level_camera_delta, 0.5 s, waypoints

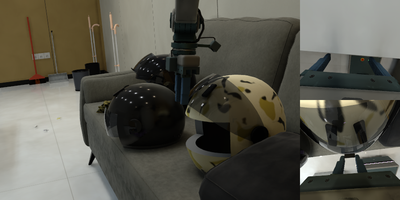R 69 232 958, -11 99 -4, 29 0 -96, 30. L -855 102 799, 0 100 0, 94 0 33, 110. Camera 469, -2 23 97, 100 8 0

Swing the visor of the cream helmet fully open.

R504496502499500501515 L500500500
